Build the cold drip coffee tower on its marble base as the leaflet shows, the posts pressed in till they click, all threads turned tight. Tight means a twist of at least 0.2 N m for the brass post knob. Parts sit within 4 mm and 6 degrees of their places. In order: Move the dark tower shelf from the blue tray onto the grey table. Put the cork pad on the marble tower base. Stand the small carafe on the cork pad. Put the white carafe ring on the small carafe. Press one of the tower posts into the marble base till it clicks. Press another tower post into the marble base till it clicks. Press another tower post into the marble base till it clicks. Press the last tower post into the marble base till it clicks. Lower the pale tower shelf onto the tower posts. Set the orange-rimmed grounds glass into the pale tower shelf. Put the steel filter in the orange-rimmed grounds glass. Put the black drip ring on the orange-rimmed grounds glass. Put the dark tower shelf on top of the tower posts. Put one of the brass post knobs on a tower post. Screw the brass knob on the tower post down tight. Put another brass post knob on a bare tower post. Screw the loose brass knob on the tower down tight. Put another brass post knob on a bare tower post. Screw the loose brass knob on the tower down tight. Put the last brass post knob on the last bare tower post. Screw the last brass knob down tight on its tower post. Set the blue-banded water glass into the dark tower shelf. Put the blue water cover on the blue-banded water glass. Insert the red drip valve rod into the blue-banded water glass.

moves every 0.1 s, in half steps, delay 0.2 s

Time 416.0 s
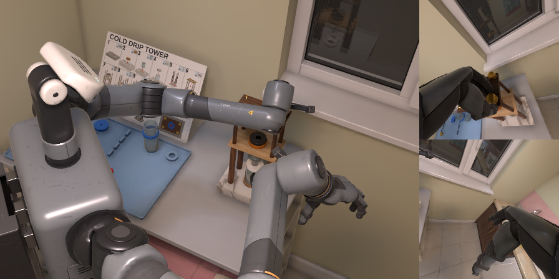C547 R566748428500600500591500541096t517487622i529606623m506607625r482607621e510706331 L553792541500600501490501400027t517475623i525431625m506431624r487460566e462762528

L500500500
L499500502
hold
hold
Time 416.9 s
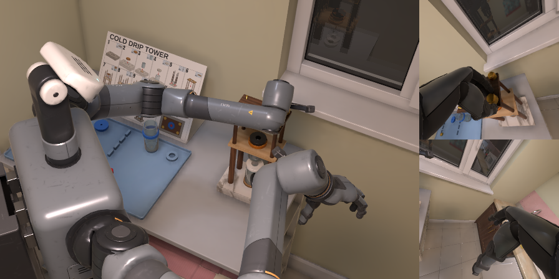C547 R566748428500600500591500541096t517487622i529606623m506607625r482607621e510706331 L553792541500600501490501400023t517474623i525434625m506433624r487460567e462762528

L501500498500514500500t500501500m500504500
L500500500500526500500m500505500
L500500500500548500500t501497500i500502500m500501500
L498500499498576499500t501491498i500504499m500502499r500500499
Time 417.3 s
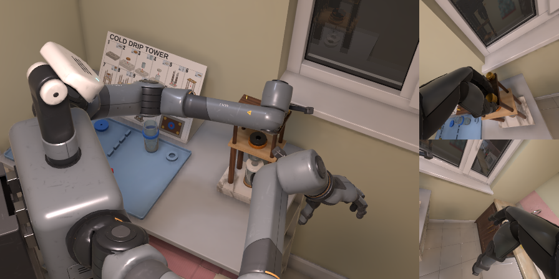C547 R566748428500600500591500541096t517487622i529606623m506607625r482607621e510706331 L554792541500600501478501402020t516473624i525434625m506438625r487460567e460762530

L498498499498592499500r500500497
L497498501500596500500t500492498i500504499m500503498
L499498502500600500500t500492498i500505499m500504498r500500497
L500498500500600500500t500491498i500506499r500500497
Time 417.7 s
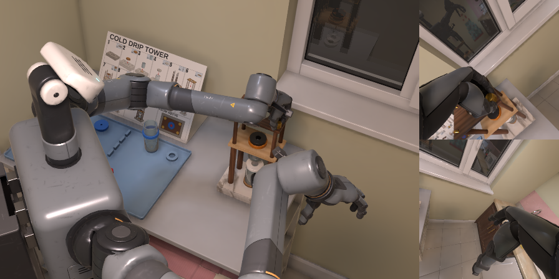C547 R566748428500600500591500541096t517487622i529606623m506607625r482607621e510706331 L553793541499600501424500435016t517470623i525435625m506438624r487460564e447762539

L500498500498598499500t500490497m500505498r500500497
L499498502498598499500i500506498r500500497
L500498500500598500500r500500497
L500498500500598500500
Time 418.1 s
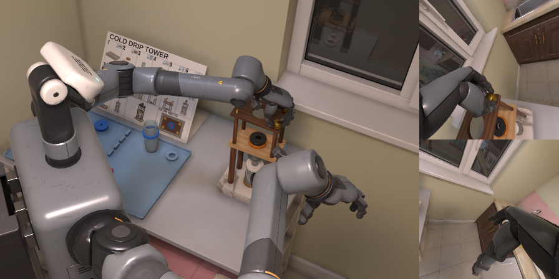C547 R566748428500600500591500541096t517487622i529606623m506607625r482607621e510706331 L553793541499600501400499495016t517469623i525435625m506438624r487460561e441756545

L500496500497598501500r500499498
L502496501497598501500
L503498499500598500500
L503498499500600500500r500499499
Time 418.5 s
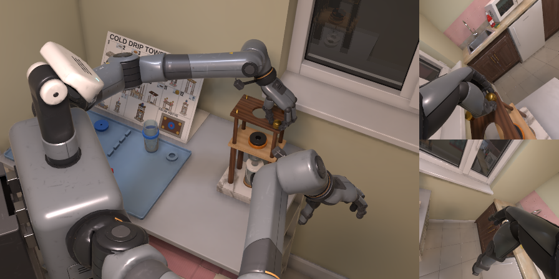C547 R566748428500600500591500541096t517487622i529606623m506607625r482607621e510706331 L553793541500600501429499570016t517469623i525435624m506438624r487459558e452750542

L501496498500578500500
L500496496502538501500
hold
hold
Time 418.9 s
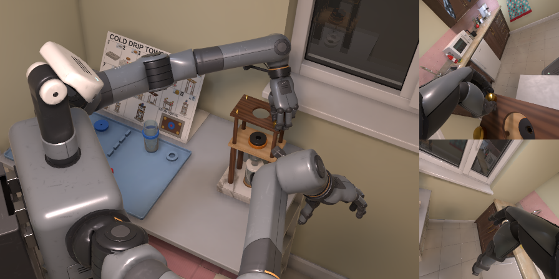C547 R566748428500600500591500541096t517487622i529606623m506607625r482607621e510706331 L554793541501600501475500597016t517470623i525436624m506439624r487458557e470741531

L498496499
L498496499499496502500t500494499i500503500m500502500
L498494499499490502500t501500500i500501500m500501500
L497494501501472503500t500501500i500499500m500499500
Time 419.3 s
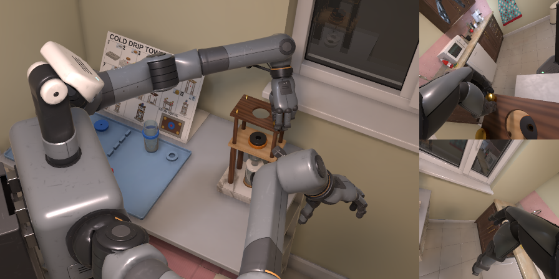C547 R566748428500600500591500541096t517487622i529606623m506607625r482607621e510706331 L554793541501600501475499597016t517470623i525436624m506439624r487458557e470741531

L497496501502442501500t500501499i500498499m500498499
L496496500500422500500t500501499i500498499m500498499
L494498500501410498500t500502500i500497500m500497500
L496500500501400498500m500498500
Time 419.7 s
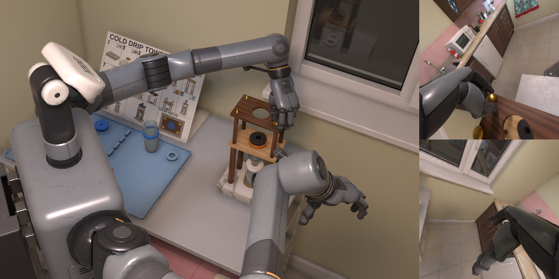C547 R566748428500600500591500541096t517487622i529606623m506607625r482607621e510706331 L554792541499600501440498580021t517473623i525434624m506436624r487458557e457748540

L498502499499398497500m500499500
L501502498499400497500
L501502498501398498500
L501502498501396498500t501499500i500501500
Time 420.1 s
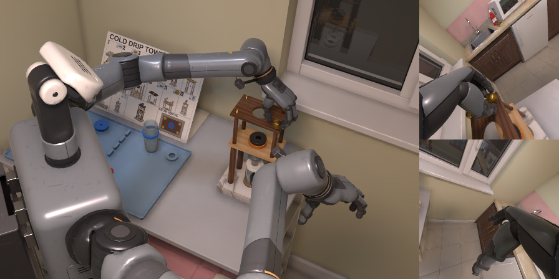C547 R566748428500600500591500541096t517487622i529606623m506607625r482607621e510706331 L553792541499600501402499518025t517475623i525432624m506434624r487458557e442754546

L501502498501396498500m500498500r500501502
L500502500500396500500r500501503
L503500499502396501500t500501500r500501503
L503502499502396501500t500501500e571512453
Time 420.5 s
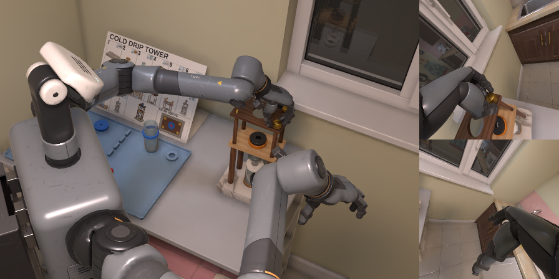C547 R566748428500600500591500541096t517487622i529606623m506607625r482607621e510706331 L553792541499600500412499452025t517474623i525432624m506433624r487458558e444760542

L503502499502394501500
L500502500504400502500i500499500r500500503
L498500499504434502500r500501504
Lr500501505
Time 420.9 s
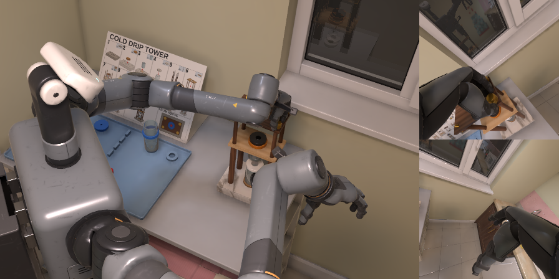C547 R566748428500600500591500541096t517487622i529606623m506607625r482607621e510706331 L553792541500600499471499404026t517475623i525432624m506432624r487459560e460762530

L497500501
Lt499500500r500500502
hold
Lr500500501
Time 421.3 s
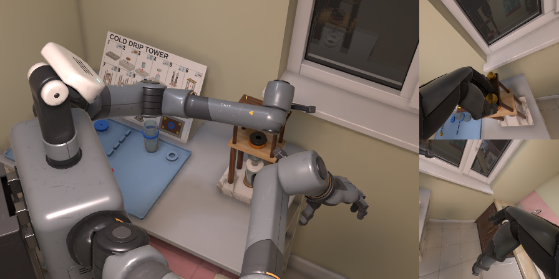C547 R566748428500600500591500541096t517487622i529606623m506607625r482607621e510706331 L553792541500600501490501400026t517475623i525431624m506432624r487460566e462762528

Lt500495500i500504500m500504500
L503502499499502502500
L502502501499504502500i500504500m500504500
L500502500500508500500t500501500i500504500m500504500
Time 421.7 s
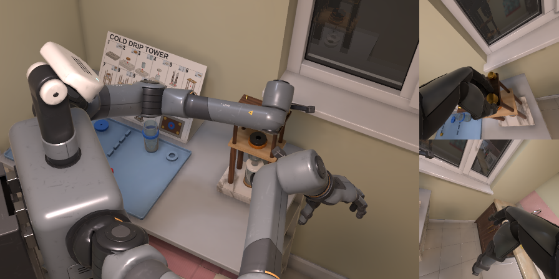C547 R566748428500600500591500541096t517487622i529606623m506607625r482607621e510706331 L554792541499600501490501401021t517472624i525434624m506435624r487460567e463762528

L499500502500514500500i500499500m500504500
L499500502500526500500t500499500i500501500m500499500
L500500500498546499500t501493499i500502500m500500499r500500499
L498500499498572499500t501490498i500504499m500502499r500500497
